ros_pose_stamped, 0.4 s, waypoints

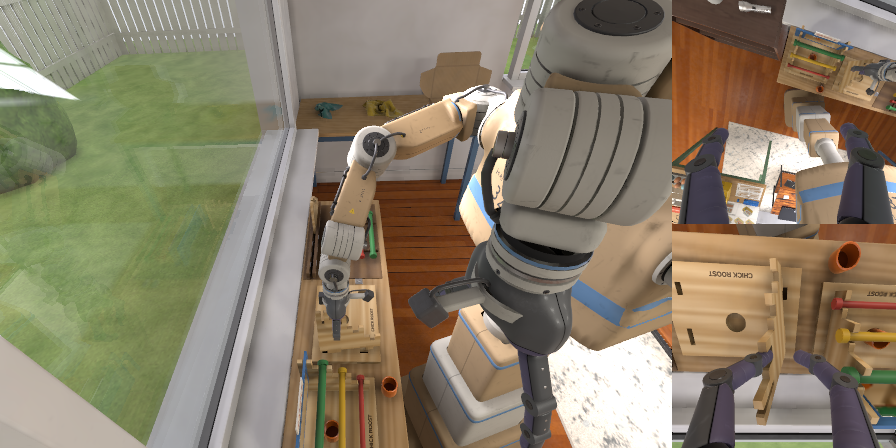R 448 -106 1019, 3 1 -100, 31 95 2, 23, tips 0 -21 146, 0 19 147. L 389 242 1462, 0 0 -100, 0 -100 0, 126, tips 0 75 146, 0 -74 147. Base. Camera 562 361 1800, -19 -72 -67, -95 30 -4
right_pose: {position: {x: 0.4484, y: -0.1064, z: 1.0186}, orientation: {x: 0.160, y: 0.987, z: 0.009, w: 0.012}}
right_gripper: {position: 0.0233}
right_thumb: {thumb_x: 0.0000, thumb_y: -0.0210, thumb_z: 0.1461}
right_index: {index_x: 0.0000, index_y: 0.0189, index_z: 0.1467}
left_pose: {position: {x: 0.3891, y: 0.2420, z: 1.4616}, orientation: {x: 1.000, y: 0.000, z: -0.001, w: 0.000}}
left_gripper: {position: 0.1261}
left_thumb: {thumb_x: 0.0000, thumb_y: 0.0745, thumb_z: 0.1460}
left_index: {index_x: 0.0000, index_y: -0.0740, index_z: 0.1465}
base: {forward: 0.0000, left: 0.0000, turn_left: 0.000}

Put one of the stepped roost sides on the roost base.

right_pose: {position: {x: 0.4403, y: -0.1026, z: 1.0049}, orientation: {x: 0.160, y: 0.987, z: 0.005, w: 0.007}}
right_gripper: {position: 0.0241}
right_thumb: {thumb_x: 0.0000, thumb_y: -0.0217, thumb_z: 0.1472}
right_index: {index_x: 0.0000, index_y: 0.0192, index_z: 0.1461}
left_pose: {position: {x: 0.3889, y: 0.2416, z: 1.4618}, orientation: {x: 1.000, y: 0.000, z: -0.002, w: 0.000}}
base: {forward: 0.0001, left: 0.0001, turn_left: 0.000}
